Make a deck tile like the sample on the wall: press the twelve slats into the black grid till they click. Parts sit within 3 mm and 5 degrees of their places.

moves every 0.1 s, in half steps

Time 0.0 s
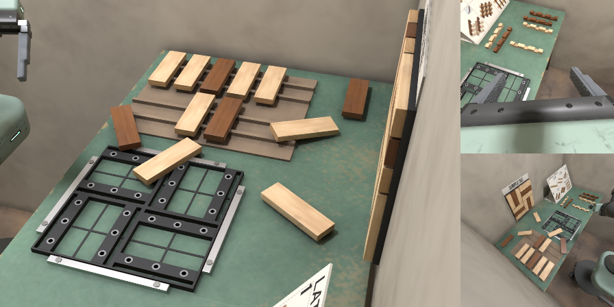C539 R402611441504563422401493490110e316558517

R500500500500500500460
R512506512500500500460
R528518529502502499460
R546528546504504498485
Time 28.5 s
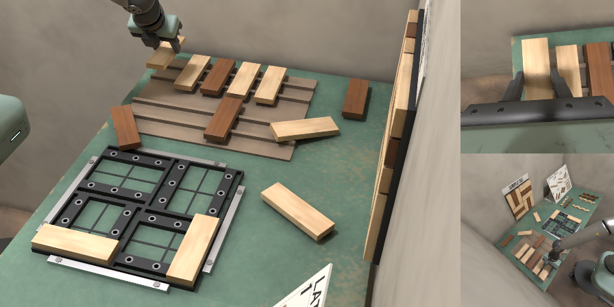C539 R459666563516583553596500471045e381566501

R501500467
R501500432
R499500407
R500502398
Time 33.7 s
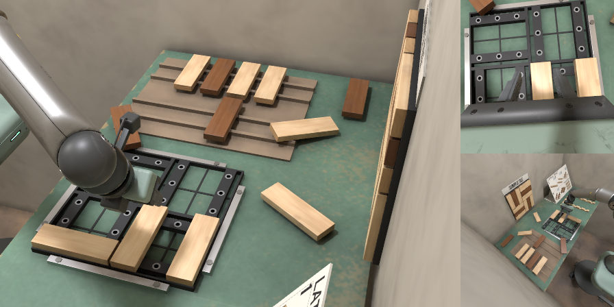C539 R460665435517583554596500471053e388584457

R510484605
R512492610500500500500
R512492610
R511492608
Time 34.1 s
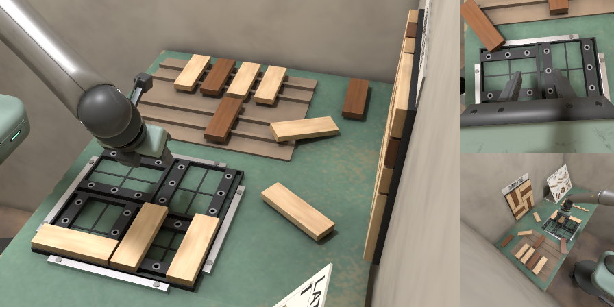C539 R463663459517583554596500471053e385575470

R511494608
R510494611
R511494608
R511492608501500497500
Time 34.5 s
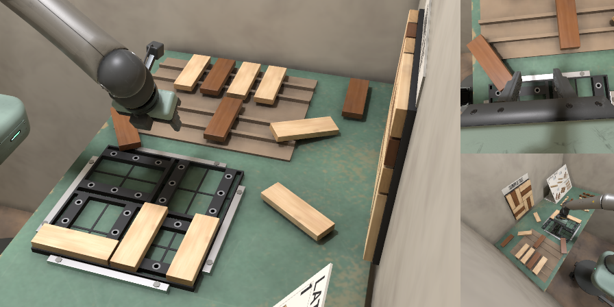C539 R465662483517583554596500471053e382570480

R511492608
R511494608
R512494610
R511492608
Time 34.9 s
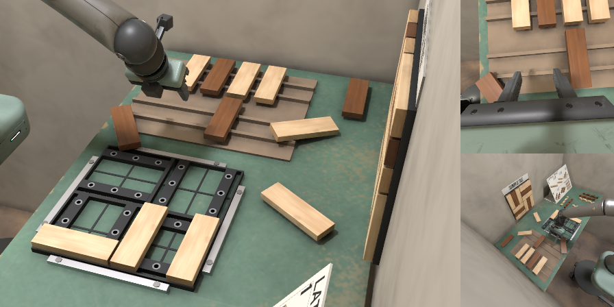C539 R468660508518582554596499471053e380567488

R510492609
R511494608
R512496610
R512506606
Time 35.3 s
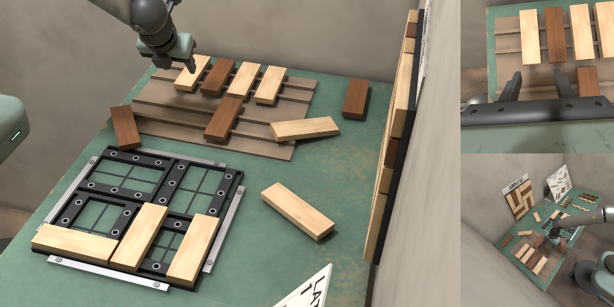C539 R470659532517582554596499471053e381566496

R513516597
R512524580
R510526559501498497500
R507516532
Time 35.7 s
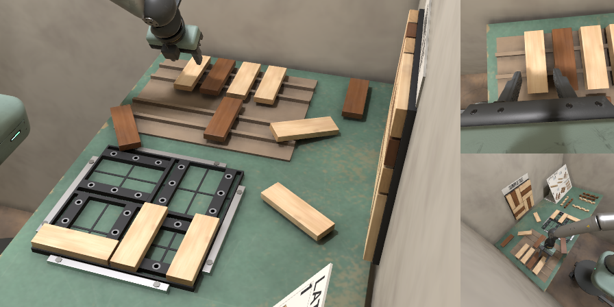C539 R473665548518582554596498471053e386569502

R502504510
hold
hold
R505522517501500502503
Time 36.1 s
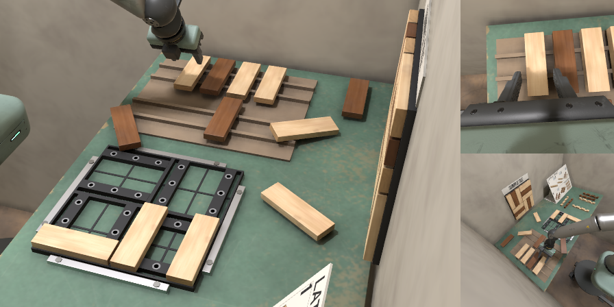C539 R473665548518582555596498471053e386569502

R509542535
R510548539499500503500
R507540532
R506534524
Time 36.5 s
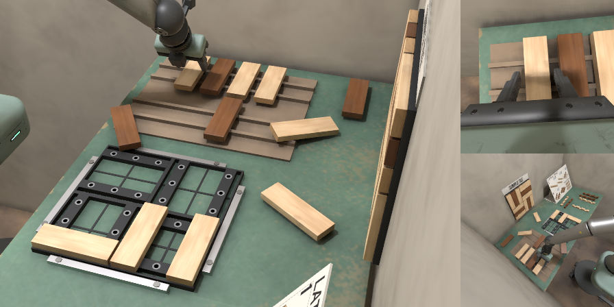C539 R475675556516582554596500471056e393574505

R504524515
R502512510
R502504506
hold
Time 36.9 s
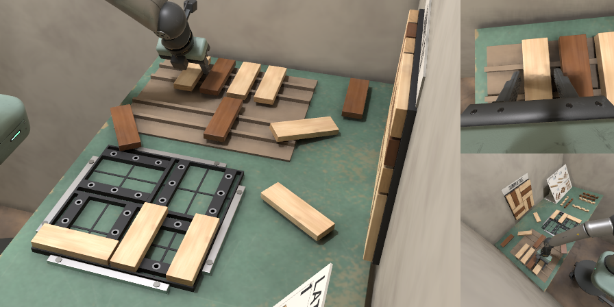C539 R475677558516582554596500471056e395576506

hold
R499500498500500500460
R500500500500500500460
R500500500500500500460
R500500500500500500490
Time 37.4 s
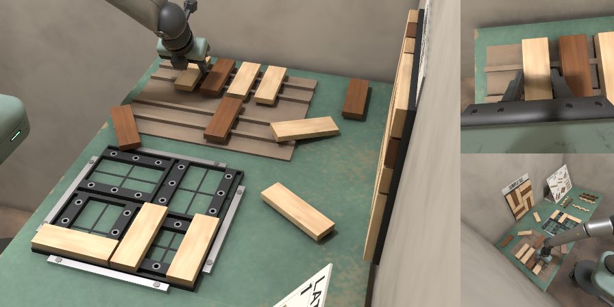C539 R475677558516582554596500471045e395576506

R500498500500500500490
R500486500500500500490
R500468500
R500450500
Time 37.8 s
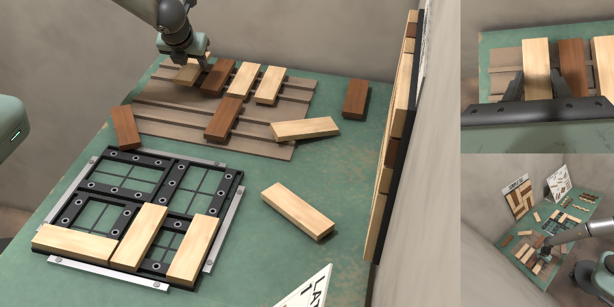C539 R475673558517582554596500471045e394574506

R500442500
R500462500
R500488500
hold
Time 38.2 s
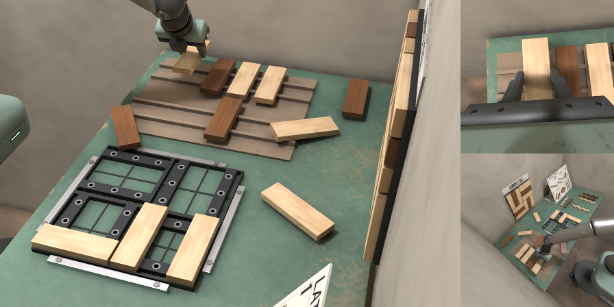C539 R475666558516582554596500471045e390572507

hold
R494500470
R489500437
R485498415e484490457
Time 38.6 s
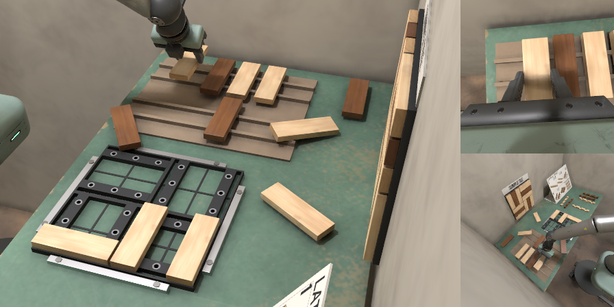C539 R474666549517582554596499471045e388571504

R484502407e483490455
R481502399
R481500399
R481500399501500502500
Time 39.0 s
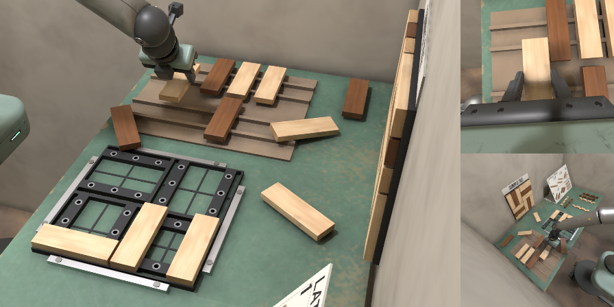C539 R470666527517582555596500471045e385568495

R483500399
R483502399
R481502399500500500500
R482502401
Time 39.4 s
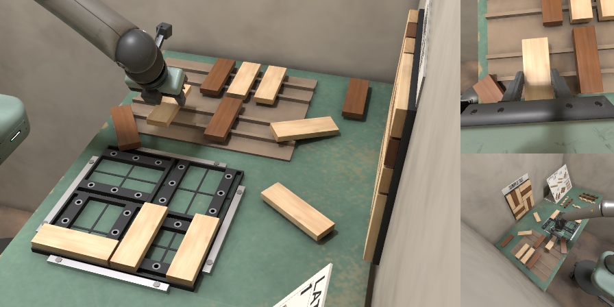C539 R465666505517582555596500471045e382568488

R484500400
R484500400
R481502399
R482502401
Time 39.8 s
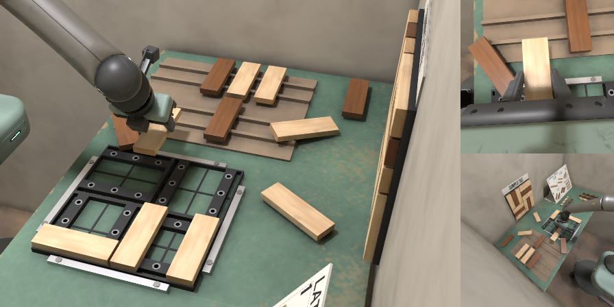C539 R462667482517582555596500471045e381569480

R483502403
R485508413
R487518429
R493528457
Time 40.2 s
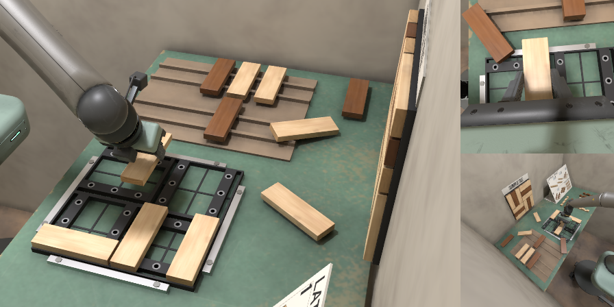C539 R458669465516582555596500471045e383572473

R497532482
R499522494
hold
hold
hold
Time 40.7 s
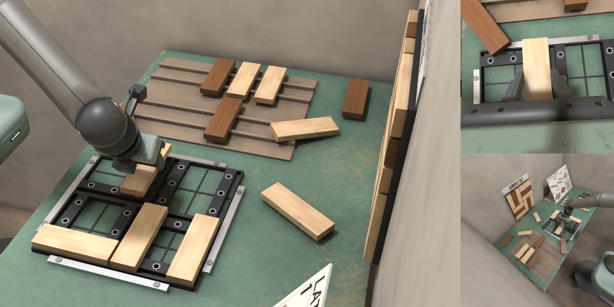C539 R458673463516582555596500471045e384574470

R501506502
R501512502
R501514502
R500514500
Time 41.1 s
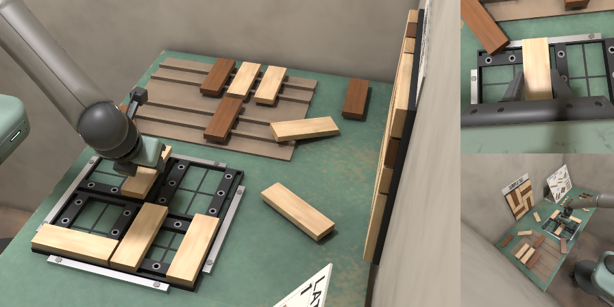C539 R458675464516582555596500471045e385575470

R500516500
R500518500
R500518500
R500516500
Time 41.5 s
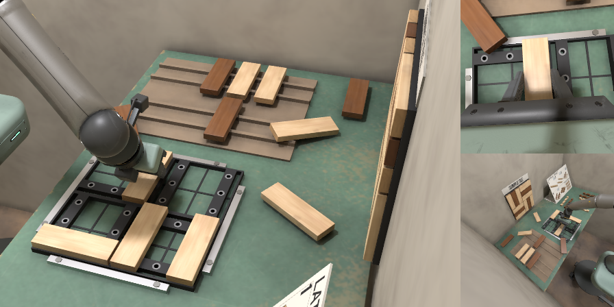C539 R458679464516582555596500471045e387576469

hold
hold
R500508500
R500504500500500500515
R500502500500500500512
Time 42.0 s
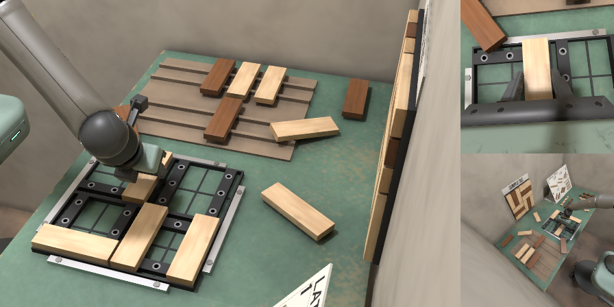C539 R458679464517582555596500471060e386577469

hold
hold
R500494500
R500468500
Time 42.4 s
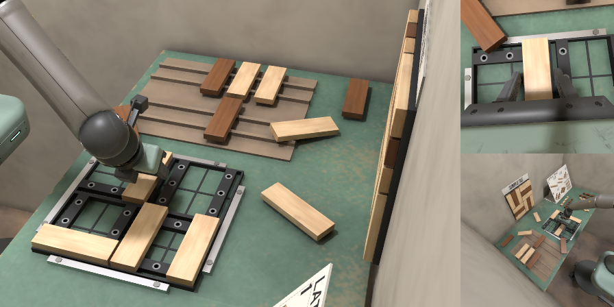C539 R458678464517582555596500471057e386576469

R503442503
R518436527
R540444557
R552462580502500499500
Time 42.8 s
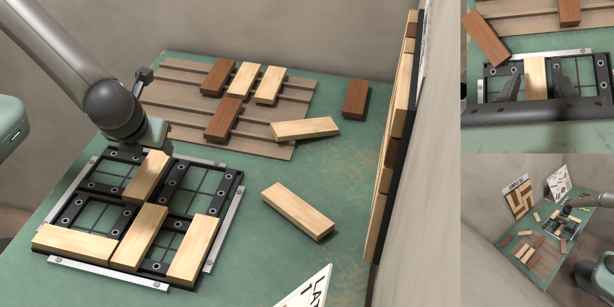C539 R463666470517582555596500471057e384572474

R556480589
R556490591
R559490592502500499500
R559490592
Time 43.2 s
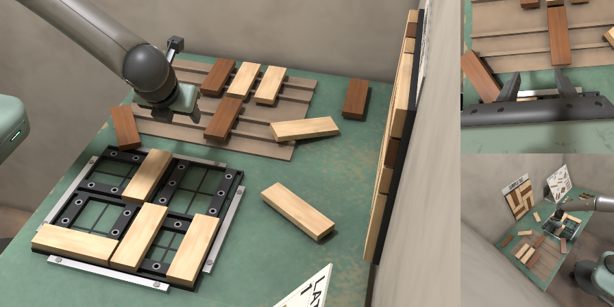C539 R475662490517581556596500471057e388573481

R557490593
R557490593
R558492590502500499500
R558492590
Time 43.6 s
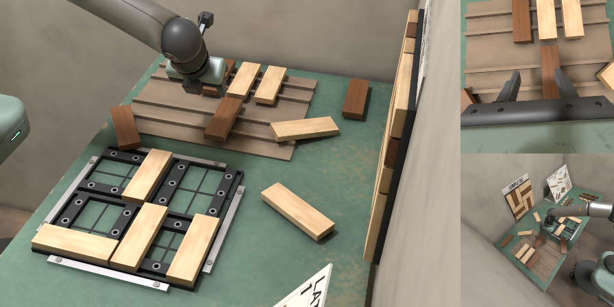C539 R488660510517581556596500471057e396577488

R557494593
R552502591502502499500
R549512584
R539522570
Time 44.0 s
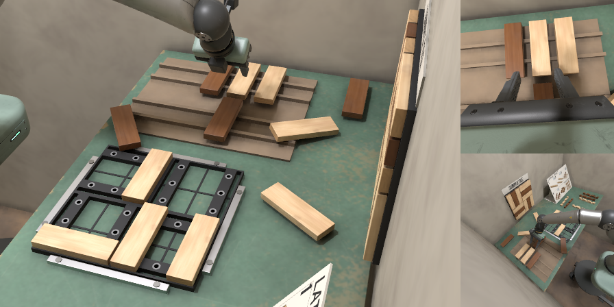C539 R500661530517580557596500471057e404584496

R528526555
R514516529
hold
R500498500
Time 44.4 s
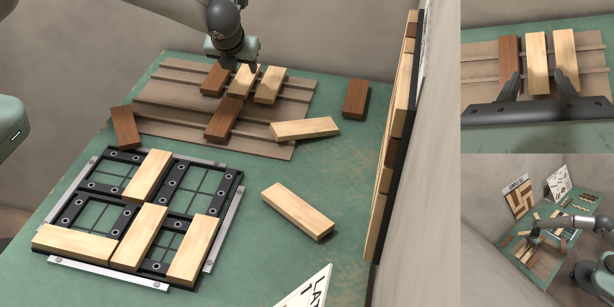C539 R504664538517580557596500471057e408588500

hold
R502504504
R506522519
R509542537
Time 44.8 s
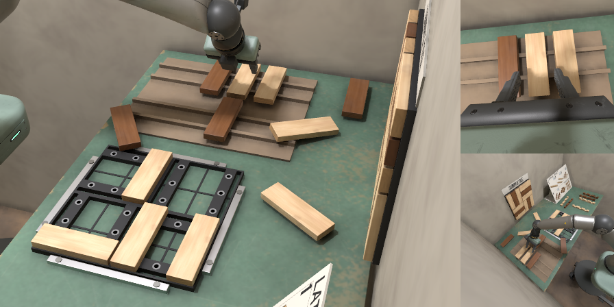C539 R504666539518580557596500471057e409589501

R511548541e521526508
R510542535
R508532525
R505524517
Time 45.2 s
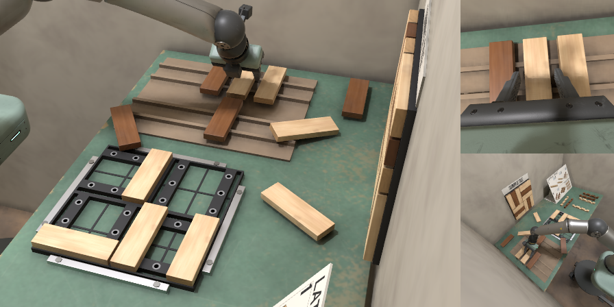C539 R506675547517580557596500471057e413594503

R501514508
R502506504
R501502502
hold
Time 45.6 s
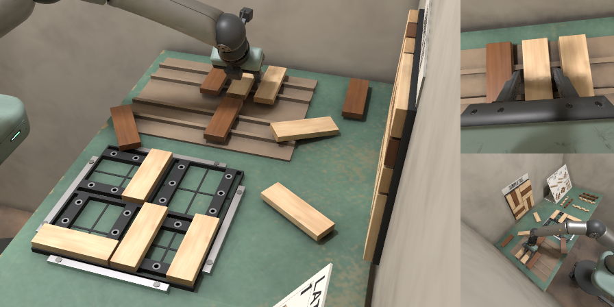C539 R507677549517580557596500471057e414595504

R500500500500498500460
R500500500500498500460
R500500500500500500460
R500500500500502500490
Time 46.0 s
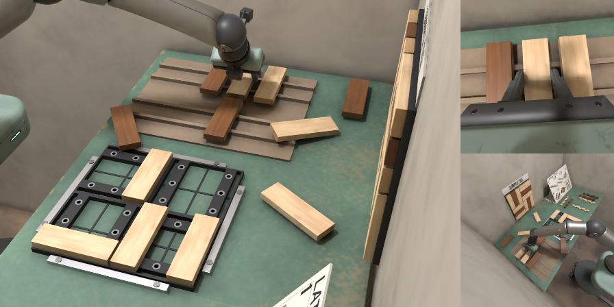C539 R507677549517580557596500471045e414595503

R500498500500500500490
R500484500500500500490
R500468500
R500448500
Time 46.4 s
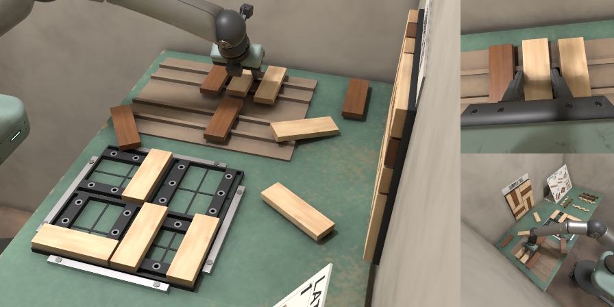C539 R507674549517580557596500471045e413594504

R500442500
R500462500
hold
hold
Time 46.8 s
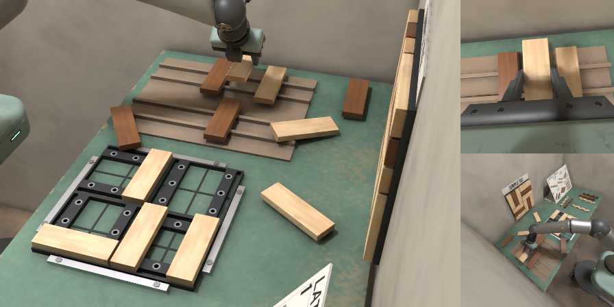C539 R507666549517580557596500471045e411591504

hold
R493500468500512500500
R484500437500526500500
R480498417502534499500
